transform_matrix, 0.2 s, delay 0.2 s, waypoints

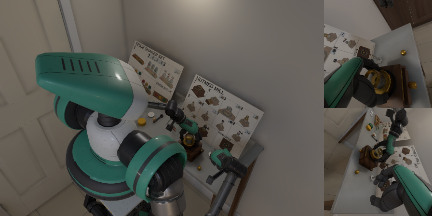R 352 -229 1034, 30 -1 -96, 32 94 9, 27, tips 15 26 124, 24 68 126, 6 68 125, -10 40 66, -21 39 60. L 424 -5 957, 2 2 -100, -47 88 1, 53, tips 16 -12 124, 24 -81 125, 6 -79 125, -10 -41 57, -22 -40 52. Base. Camera -301 -532 2051, 51 51 -70, 70 -71 -1
right matrix: -0.900 0.321 0.295 0.352 0.333 0.943 -0.010 -0.229 -0.282 0.090 -0.955 1.034; gripper: 0.027; thumb: 0.015 0.026 0.124; index: 0.024 0.068 0.126; middle: 0.006 0.068 0.125; ring: -0.010 0.040 0.066; little: -0.021 0.039 0.060
left matrix: -0.882 -0.471 0.015 0.424 -0.471 0.882 0.020 -0.005 -0.023 0.010 -1.000 0.957; gripper: 0.053; thumb: 0.016 -0.012 0.124; index: 0.024 -0.081 0.125; middle: 0.006 -0.079 0.125; ring: -0.010 -0.041 0.057; little: -0.022 -0.040 0.052
base: 0.000 0.000 0.000

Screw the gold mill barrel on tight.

right matrix: -0.904 0.311 0.293 0.353 0.322 0.947 -0.012 -0.229 -0.281 0.084 -0.956 1.034; gripper: 0.028; index: 0.024 0.068 0.125; middle: 0.006 0.068 0.126; ring: -0.010 0.040 0.065; little: -0.021 0.039 0.059
left matrix: -0.947 0.321 0.018 0.425 0.321 0.947 0.013 -0.009 -0.013 0.018 -1.000 0.955; gripper: 0.038; thumb: 0.017 -0.035 0.120; index: 0.023 -0.068 0.124; middle: 0.006 -0.070 0.123; ring: -0.010 -0.042 0.056; little: -0.022 -0.042 0.051
base: 0.000 -0.001 -0.001
